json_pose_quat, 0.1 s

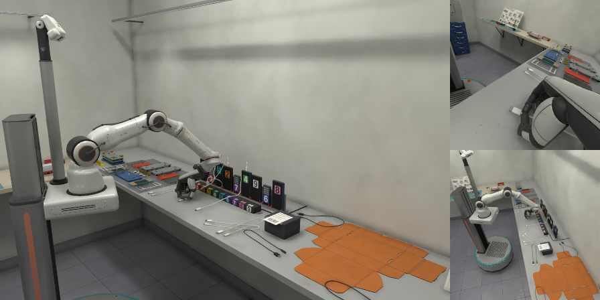R 554 232 778, -26 -18 -95, -55 84 -1, 0, tips 24 56 155, 26 75 157, 10 62 94, -14 59 84, -31 58 76. Base. Camera 106 -1652 1538, 34 91 -24, 94 -35 -1
{"arm": {"position": [0.554, 0.232, 0.778], "rotation": [0.152, 0.280, -0.947, 0.049], "gripper": 0.000, "thumb": [0.024, 0.056, 0.155], "index": [0.026, 0.075, 0.157], "middle": [0.010, 0.062, 0.094], "ring": [-0.014, 0.059, 0.084], "little": [-0.031, 0.058, 0.076]}, "base": [0.000, 0.000, 0.000]}

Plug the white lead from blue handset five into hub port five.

{"arm": {"position": [0.554, 0.232, 0.783], "thumb": [0.024, 0.060, 0.153], "index": [0.027, 0.070, 0.155], "middle": [0.010, 0.063, 0.093], "ring": [-0.015, 0.059, 0.083], "little": [-0.030, 0.058, 0.076]}}
